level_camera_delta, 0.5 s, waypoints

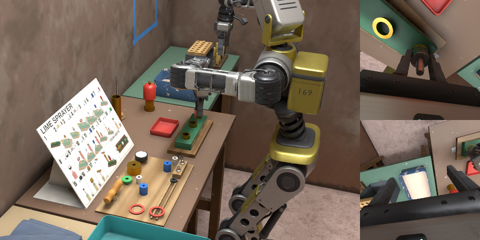R 215 741 2066, 0 100 0, -30 0 -95, 110. L 112 945 1859, 0 100 0, -16 0 99, 35. Base. Camera 1021, 2 47 88, 100 -4 0

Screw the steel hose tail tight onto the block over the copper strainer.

R500500500 L499500500500629500489 B500500500
